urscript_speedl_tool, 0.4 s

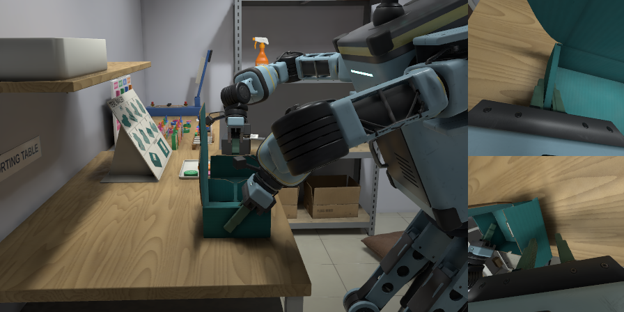R 2 338 1266, -1 88 -47, -1 47 88, 36. L -12 406 956, -64 77 -2, -3 0 100, 10. Base. Camera 439, 0 25 97, 100 1 0

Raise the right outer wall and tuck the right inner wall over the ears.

speedl(in_tool([-0.002, -0.096, 0.054, -0.04, -0.01, 0.01]), a=5) # right
rq_move(111) # right
speedl(in_tool([0.000, 0.000, 0.000, 0.00, 0.00, 0.00]), a=5) # left
rq_move(235) # left
set_base([0.000, 0.000, 0.000])
